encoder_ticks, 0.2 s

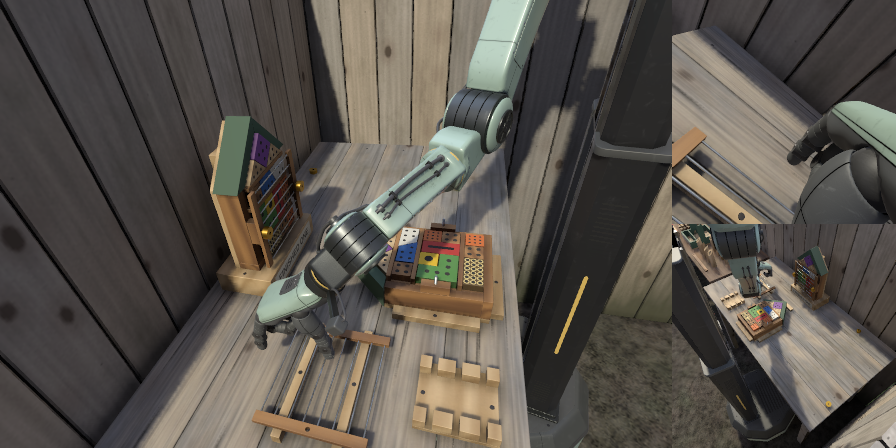R joints -74 25 62 -34 -70 67, 343 575 73, 0 0 -100, 97 25 0, 72, tips 19 -6 149, 20 118 150, 8 52 90, -13 49 80. Torso joints 831. Base. Camera 39 884 637, 42 -69 -59, -89 -45 -10
1203,2334,2758,1665,1247,2807,72,19,-6,149,20,118,150,8,52,90,-13,49,80,831,0,0,2048

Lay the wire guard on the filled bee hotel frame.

1177,2363,2685,1642,1246,2890,72,20,-6,149,20,118,150,8,53,89,-13,49,80,831,0,0,2048
